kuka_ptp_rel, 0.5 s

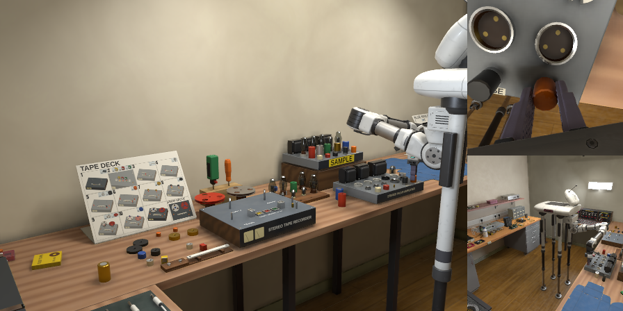R joints -8 106 99 113 -102 -76 -126, 547 -335 75, 0 0 -100, 40 -92 0, 26. Torso joints 604. Base. Camera -560 1444 610, 81 -55 -21, -57 -82 -3

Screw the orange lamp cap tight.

PTP_REL {A1 -0.24, A2 -1.53, A3 -0.96, A4 0.07, A5 1.17, A6 -1.35, A7 21.47}
GRIP(20.3)
SET_torso({t1 1.0})
